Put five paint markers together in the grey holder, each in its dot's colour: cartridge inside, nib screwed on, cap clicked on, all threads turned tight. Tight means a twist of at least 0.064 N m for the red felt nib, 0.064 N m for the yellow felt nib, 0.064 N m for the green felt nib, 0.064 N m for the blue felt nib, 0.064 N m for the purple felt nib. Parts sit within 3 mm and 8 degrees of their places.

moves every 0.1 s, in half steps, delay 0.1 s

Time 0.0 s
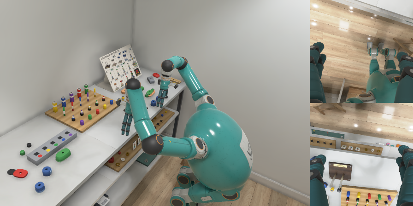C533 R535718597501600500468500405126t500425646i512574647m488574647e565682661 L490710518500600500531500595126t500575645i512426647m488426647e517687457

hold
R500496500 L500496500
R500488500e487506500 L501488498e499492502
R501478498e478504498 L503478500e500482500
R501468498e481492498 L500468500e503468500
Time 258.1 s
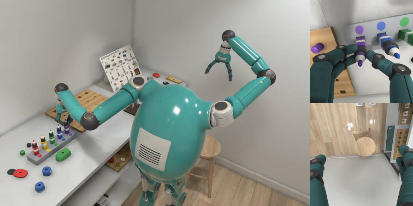C533 R613666595500600500415500553126t500425646i512574647m488574647e661642550 L390749559499600502417500444014t500517645i512485646m488485646e441700504

L499504502500618500500e499500502
L499504502502620501500e498508506
L499502502501620498500
L500504503500620500500e493490502
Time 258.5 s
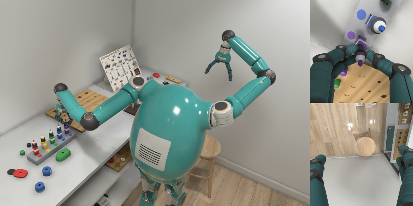C533 R613666595500600500415500553126t500425646i512574647m488574647e661642550 L390749559501600502404500529014t500517645i512485646m488485646e440700505

L500504503502620501500e498508506
L500502503502618501500e498508506
L502504501500618500500
L502504501500618500500e496498502
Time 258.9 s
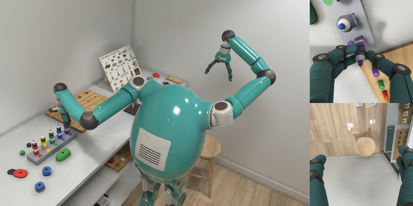C533 R613666595500600500415500553126t500425646i512574647m488574647e661642550 L390750560502600500463500593014t500517645i512485646m488485646e439699506

L502502501503618500500e499510504
L502502501503620500500
L502504501500620500500e500496500
L502502501500618500500e502510504
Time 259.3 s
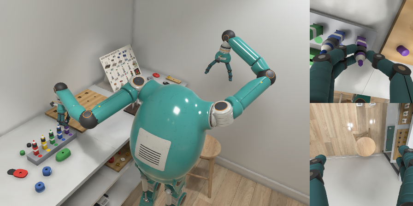C533 R613666595500600500415500553126t500425646i512574647m488574647e661642550 L390750560502600499550500587014t500517645i512485646m488485646e439698506

L503502500501618498500
L503504500503618500500e504504495
L501502498502618501500i500509498m500509497e504512498
L501502498500610500500
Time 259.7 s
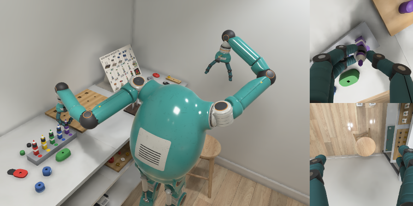C533 R613665595500600500415500553126t500425646i512574647m488574647e661642550 L391750559500600498599500516014t500517645i512485646m488485646e440700506

L501502498500568500500
L502502501500524500500
hold
hold
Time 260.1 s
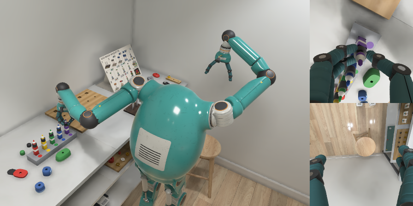C533 R613666595500600500415500553126t500425646i512574647m488574647e661642550 L391750559499600498599501485014t500517645i512485647m488485646e440698505

L500502500t500491497i500507498m500507498
L500500500t500497499i500502499m500502499
Lt500501500i500499500m500499500
L500500500501492498500t500502500i500498500m500498500
L500498500503450500500t500503500i500497500m500497500e503518505
L500496500503406500500t500504500i500496500m500496500
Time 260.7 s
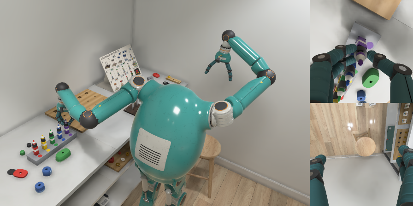C533 R613666595500600500415500553126t500425646i512574647m488574647e661642550 L391749559500600499600500501019t500519645i512483647m488483646e440699505

L499494502503386500500e504526508
L499496502500382500500t500501500i500496500
L499498502498382499500e501526511
L499498502500384500500t500501500m500499500
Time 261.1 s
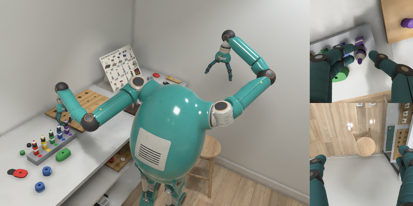C533 R613666595500600500415500553126t500425646i512574647m488574647e661642550 L391748560500600500563500578025t500522645i512479647m488480646e441705507

L497500500499382502500t500501500e503530512
L497500500497382500500
L497500500498382499500e500528516
L497500500500382500500e502534520
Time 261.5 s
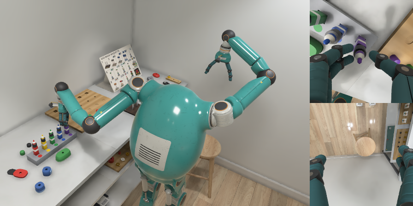C533 R613666595500600500415500553126t500425646i512574647m488574647e661642550 L390748560500600500479500598027t500523645i512478647m488479646e441711510

L498500499500386500500e503518510
L498500499498388499500
L498500499498388499500e498496499
L500500500498388499500
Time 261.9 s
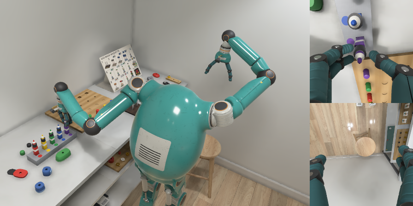C533 R613666595500600499415500553126t500425646i512574647m488574647e661642550 L390748560500600500412500547027t500523645i512478647m488479646e441713512

L501500498497388500500e500500500
L501500498499388502500e501500498
L500500497500388500500e503504500
L500500497500388500500e500500500
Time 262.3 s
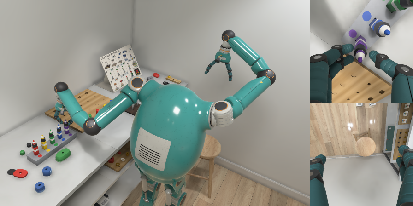C533 R613666595500600500415500553126t500425646i512574647m488574647e661642550 L390748559500600500406500465027t500523645i512478647m488479646e442714512

L501502498498386499500
L503504500498386499500e503504500
L501504498500388500500
L501502498500388500500e502500497
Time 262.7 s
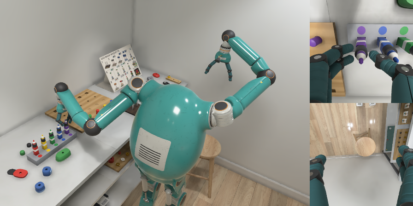C533 R613666595500600499415500553126t500425646i512574647m488574647e661642550 L390749559500600500465500406027t500523645i512478647m488479646e442715512

L502504501500410500500
L501502498500454500500
hold
L500500500
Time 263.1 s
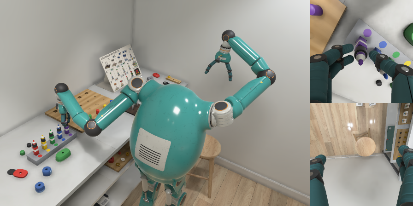C533 R613666595500600499415500553126t500425646i512574647m488574647e661642550 L390749559500600500506500400027t500523645i512478647m488479646e443716512

hold
Lt500495500i500506500m500504500
Le498488493
L500502500m500504500
Lt500495500i500506500m500504500
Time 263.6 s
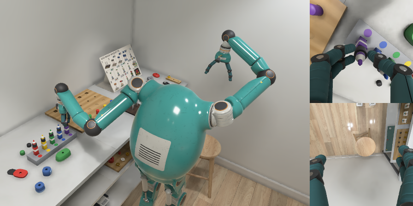C533 R613666595500600500415500553126t500425646i512574647m488574647e661642550 L390749559500600500506500400019t500519645i512483647m488482646e442714511

L500502500500522500500t500500501i500506500m500504500e497480490
L499502502500568500500t500499500i500501499m500499500
L497500500500604500500t500495498i500504498m500502499
L497500500500616500500t500489495i500506497m500505498
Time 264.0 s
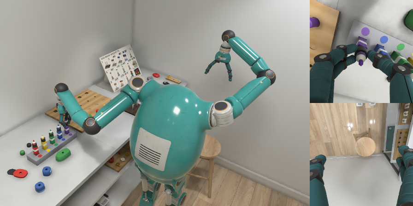C533 R613666595500600500415500553126t500425646i512574647m488574647e661642550 L390750559500600500461500408017t500518646i512484647m488483646e442708508

L499500502502618501500t500486494i500510496m500509497e496480492
L499500502503618500500e498490496
L499500502501618498500i500511496m500509497
L500500503500618500500e495476493
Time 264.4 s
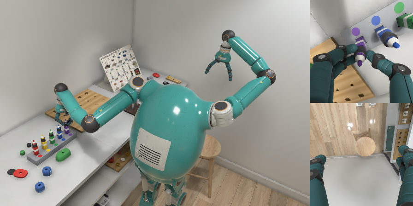C533 R613666595500600499415500553126t500425646i512574647m488574647e661642550 L390750559501600500404501472014t500516645i512485646m488484646e441704507

L500500503502618501500
L500500503502618501500
L499500502502618501500e500490497
L502500501502618501500e500498500
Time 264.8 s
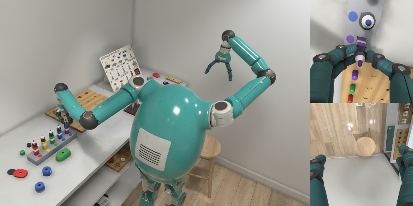C533 R613666595500600500415500553126t500425646i512574647m488574647e661642550 L390750560500600500418500558014t500516645i512485646m488485646e440699506

L502500501502618501500e503510502
L502500501500618500500e502506501
L502500501500618500500e498494499
L503500500503618500500e501506498
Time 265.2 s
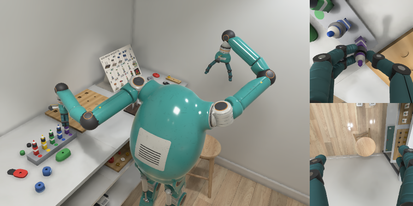C533 R613666595500600500415500553126t500425646i512574647m488574647e661642550 L390750560500600499494501600014t500516645i512485646m488485646e440699506

L503500500503618500500e503504500
L503500500502618501500
L503500500500618500500e502502501
L501500498500616500500e502510501
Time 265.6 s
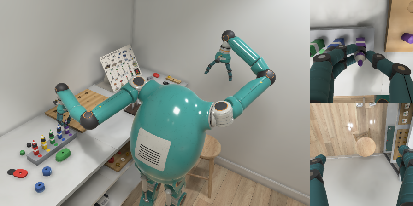C533 R613666595500600500415500553126t500425646i512574647m488574647e661642550 L391750560500600500574500567014t500516645i512485646m488485646e440700505

L501502498503616500500
L500500497501618498500e501500498
L501500498500596500500e502512504
L500500500500550500500
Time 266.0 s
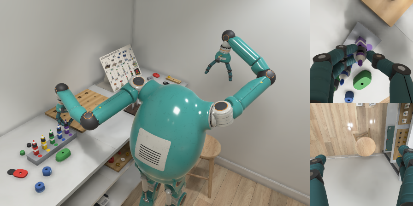C533 R613666595500600499415500553126t500425646i512574647m488574647e661642550 L391750559500600500600500491014t500516645i512485646m488485646e441700505

L500500500
hold
hold
L500498500t500493498i500506499m500505499
Lt500499500i500501500m500501500
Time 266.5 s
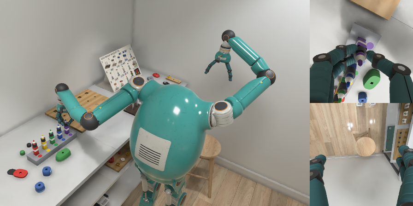C533 R613666595500600500415500553126t500425646i512574647m488574647e661642550 L391750559500600500599500485015t500517645i512485647m488484646e441700505

L500498500t500501500i500499500m500499500
L500498500500492500500t500502500i500497500m500497500
L500498500500450500500t500503499i500496499m500496499
L500496503500406500500m500497500e502522507
L500496503500386500500t500502500i500497500m500498500
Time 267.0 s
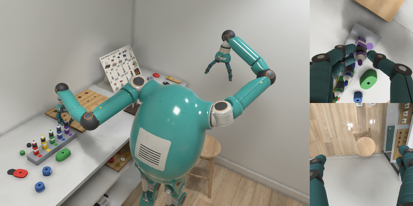C533 R613666595500600500415500553126t500425646i512574647m488574647e661642550 L391749559500600500599500511021t500520645i512482647m488481646e441702506

L499496502500382500500t500502500i500497500e501528511
L499496502498382499500m500499500
L497498500498382499500e499526514
L497500500497382500500m500499500e502532517
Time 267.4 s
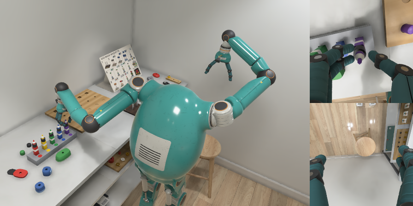C533 R613666595500600500415500553126t500425646i512574647m488574647e661642550 L391749560500600500554500584025t500522645i512479646m488480646e441708508

L499502502497384500500
L499500502500384500500e503532518
L498500499500386500500e501520511
L498500499498388499500
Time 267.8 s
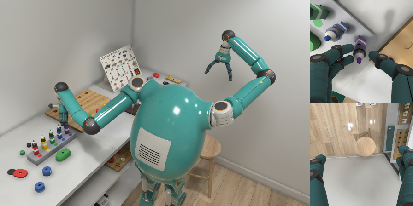C533 R613666595500600499415500553126t500425646i512574647m488574647e661642550 L390749560500600501469500595026t500522645i512478646m488479646e442714512

L498500499498390499500e498496499
L498500499497388500500
L500500497497388500500e500496497
L500500500500388500500
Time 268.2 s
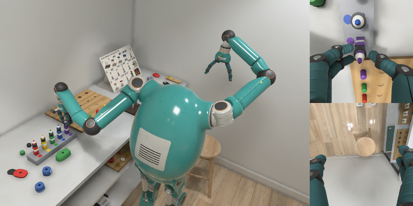C533 R613666595500600499415500553126t500425646i512574647m488574647e661642550 L390749560500600500408500539026t500522645i512478646m488479646e441714512

L500500497500388500500e501500498
L500500497500388500500e501498498
L500500497498388499500e502504501
L501502498498388499500e502504501
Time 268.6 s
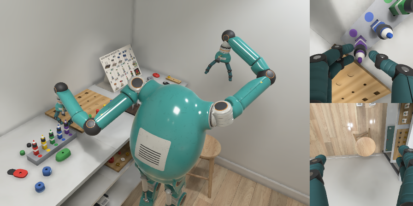C533 R613666595500600499415500553126t500425646i512574647m488574647e661642550 L390749559500600500410500457026t500522645i512478646m488479646e442714512

L501504498500388500500e501496496
L501504498500388500500
L503504500498388499500e503514505
L503504500498406499500e501498498
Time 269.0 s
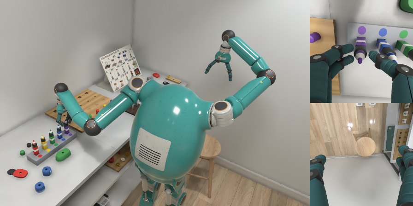C533 R613666595500600500415500553126t500425646i512574647m488574647e661642550 L390749559500600500473500404026t500522645i512478646m488479646e442716512

L500502500500450500500
hold
L500500500500498500500
hold
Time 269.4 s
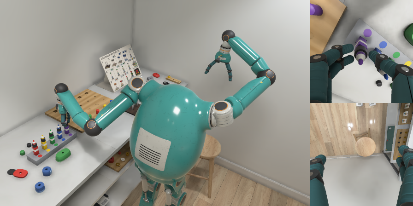C533 R613666595500600500415500553126t500425646i512574647m488574647e661642550 L390750559500600500506500400026t500522645i512478646m488479646e443715512

hold
Lt500496500i500504500m500504500e498490493
L500502500
Li500504500e499490494
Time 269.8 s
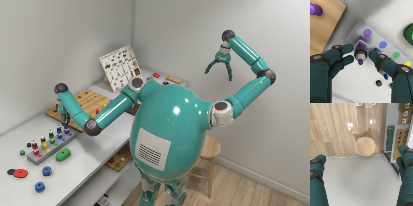C533 R613666595500600500415500553126t500425646i512574647m488574647e661642550 L390750559500600500506500400023t500520645i512480646m488481646e442714511

L500500500500508500500t500496500i500504500m500504500
L500500500500550500500i500504500m500504500e497472485
L499500502500594500500t500501500i500505500
L497500500500614500500t500498499i500502499m500501499
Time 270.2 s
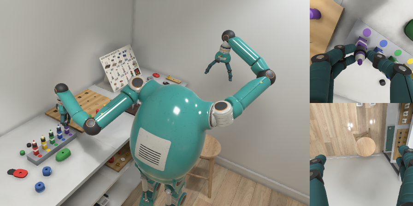C533 R613666595500600500415500553126t500425646i512574647m488574647e661642550 L390750559500600500480500402017t500518645i512483647m488484646e441708508

L499500502503616500500t500493497i500505498m500504498e498482493
L499500502503618500500t500487495i500507497m500506497
L499502502502618501500t500487495i500508496m500508497e497482495
L499500502500618500500i500509497
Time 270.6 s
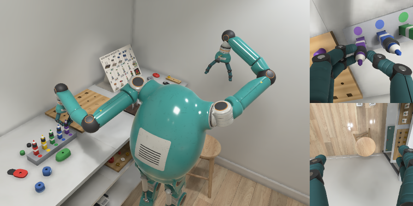C533 R613666595500600499415500553126t500425646i512574647m488574647e661642550 L390750559500600500411500454015t500516644i512484646m488485646e441704506

L500500503500618500500t500489496
L500500503502618501500e497478495
L502500501502618501500e501496498
L502500501500618500500e500508503
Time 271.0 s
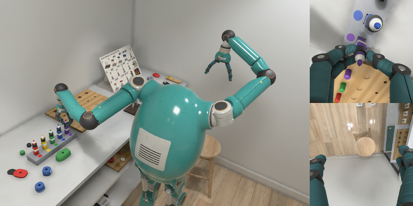C533 R613666595500600499415500553126t500425646i512574647m488574647e661642550 L390750560500600500409500540014t500516644i512484646m488485646e440699505

L502500501500616500500e502512504
L502500501503618500500
L502500501503618500500e501500498
L502500501502618501500e502508501
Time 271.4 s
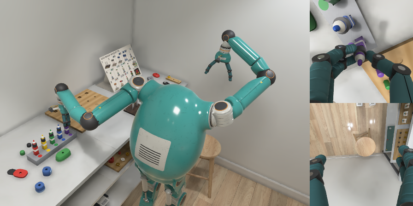C533 R613666595500600499415500553126t500425646i512574647m488574647e661642550 L390750560500600500474500597014t500516645i512484646m488485646e440700506

L502500501500618500500
L501500498500618500500e501494498
L501500498502618501500e504510501
L503500500503618500500
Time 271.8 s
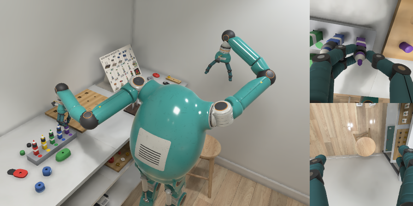C533 R613666595500600499415500553126t500425646i512574647m488574647e661642550 L391750560500600500568500574014t500516645i512484646m488485646e441700505

L501500498501618498500e498492496
L500500497500618500500e502508501
L501500498502610501500
L501500498500568500500
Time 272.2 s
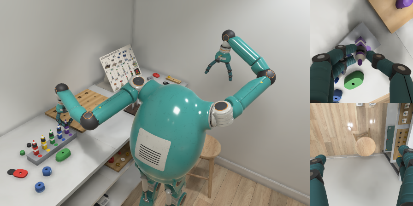C533 R613666595500600500415500553126t500425646i512574647m488574647e661642550 L391751559500600500600500505014t500516645i512484646m488485646e441699505

L500500500500524500500
hold
hold
Lt500492497i500507497m500506498
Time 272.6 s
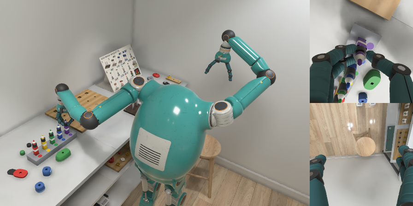C533 R613666595500600500415500553126t500425646i512574647m488574647e661642550 L391750559500600500599500485014t500516645i512484646m488485646e441698505

L500498500t500497499i500502499m500502499
Lt500501500i500499500m500499500
L500498500500492500500t500502500i500498500m500498500e500508503
L500498500500454500500t500503500i500497500m500497500e501516506
L502496501498412499500t500503500i500497500m500497500
L500494503498394499500e499520507
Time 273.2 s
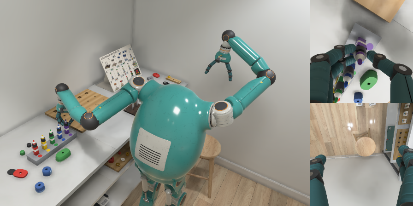C533 R613666595500600500415500553126t500425646i512574647m488574647e661642550 L391750559500600500600500509020t500519645i512481646m488482646e441701505

L499496502500390500500t500502500i500498500
L497498500500390500500e503526510
L499498502500390500500t500501500m500499500
L499500502497390500500t500501500e502526514
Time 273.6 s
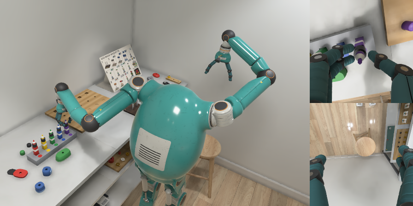C533 R613666595500600499415500553126t500425646i512574647m488574647e661642550 L391749560500600501560499580024t500521645i512479646m488480646e441706507

L499500502498390499500
L497500500500390500500m500499500e502528514
L498500499500390500500e501510506
L498500499498390499500t500501501m500499501
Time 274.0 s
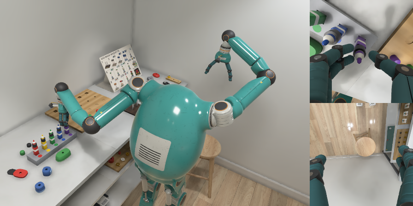C533 R613666595500600500415500553126t500425646i512574647m488574647e661642550 L390749560500600501481499598026t500522645i512479646m488479646e441711510

L498498499497390500500e499498502
L500500500498390499500e498500499
L498500499500390500500e500498497
L497500498500390500500e501500498
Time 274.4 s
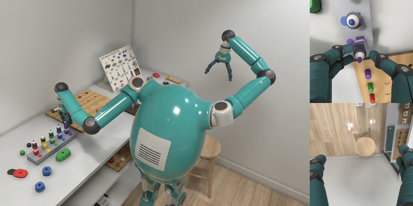C533 R613666595500600500415500553126t500425646i512574647m488574647e661642550 L390749560500600500414500551027t500523646i512479646m488478647e441711510

L500500497498392499500e500502503
L501500498498390499500e500496497
L501500498498390499500
L501500498500390500500e501500498
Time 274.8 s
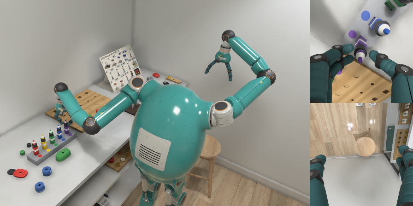C533 R613666595500600500415500553126t500425646i512574647m488574647e661642550 L390749559500600500404500471027t500523646i512479646m488478647e441711510

L500502500500390500500
L501502498498390499500e503502500
L501504498498390499500e501500498
L501504498500390500500
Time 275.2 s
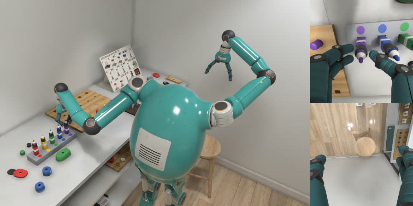C533 R613666595500600499415500553126t500425646i512574647m488574647e661642550 L390749559500600500457500410027t500523646i512479646m488478647e442711510

L503504500500398500500e502500497
L502504501498436499500
L500500500
L500500500500496500500
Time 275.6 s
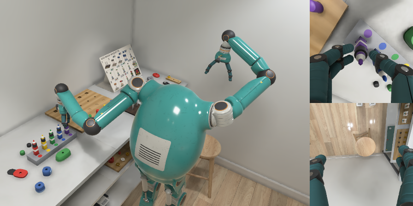C533 R613666595500600499415500553126t500425646i512574647m488574647e661642550 L390750559500600500515500401027t500523646i512479646m488478647e442711510

hold
hold
Lt500495500i500504500m500505500
L500502500t500494500i500505500m500506500
Lt500494500
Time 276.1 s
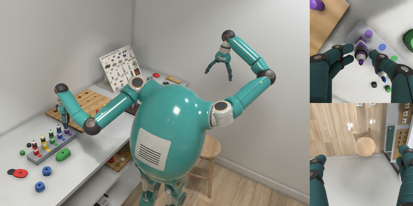C533 R613666595500600500415500553126t500425646i512574647m488574647e661642550 L390750559500600500516500401023t500521646i512480647m488480647e442712510

L500502500500508500500t500494500i500505500m500506500
L498500499500550500500t500499499i500505500m500501499
L497500500500592500500t500496499i500501500m500503499
L499502502502612501500t500491497i500504498m500506498
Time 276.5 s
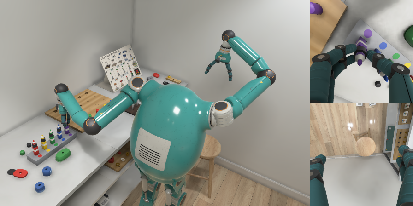C533 R613666595500600500415500553126t500425646i512574647m488574647e661642550 L390750559500600500490500401017t500518646i512484647m488484647e442708508

L499500502502616501500t500486495i500507497m500509497e497474490
L499500502500616500500t500485494i500510496m500510496
L498500503501616498500i500511496m500512496
L499500502503616500500e495476493
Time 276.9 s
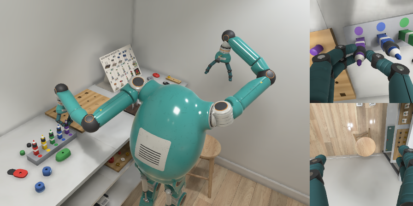C533 R613666595500600499415500553126t500425646i512574647m488574647e661642550 L390751559500600500417500444014t500515646i512484647m488484647e440702506

L500500503502616501500
L502500501500614500500m500511496e499504502
L500500503500614500500
L500500503502616501500e500496497
